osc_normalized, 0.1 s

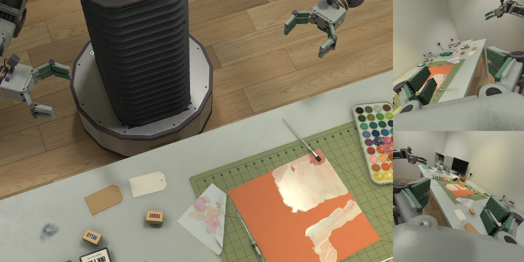R 478 -305 267, 57 82 -7, 82 -57 -1, 112. L 506 374 206, 45 -89 -7, -89 -45 -3, 112. Camera 1353 -262 1551, -45 17 -88, 35 94 0

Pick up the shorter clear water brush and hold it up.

[0.001, 0.000, 0.000, 0.000, -0.001, -0.001, -1.00, 0.000, 0.001, 0.003, -0.001, 0.000, 0.000, -1.00]
